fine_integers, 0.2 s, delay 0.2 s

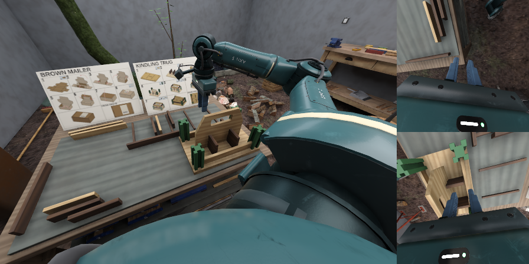R 422 -383 198, 1 1 -100, 94 -34 0, 26. L 406 300 184, 7 -22 -97, -70 68 -20, 20. Base. Head -43 43. Camera 90 -56 489, 54 -49 -68, -68 -74 0
42188,-38305,19792,-25686,-18039,-153,2611,40595,29984,18447,11889,-28616,3543,2011,0,0,0,-7422,7502

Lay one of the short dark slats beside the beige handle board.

41544,-28224,21546,-25653,-18024,-83,2611,40620,29975,18445,11887,-28613,3549,2011,-1,-1,-2,-7418,7502
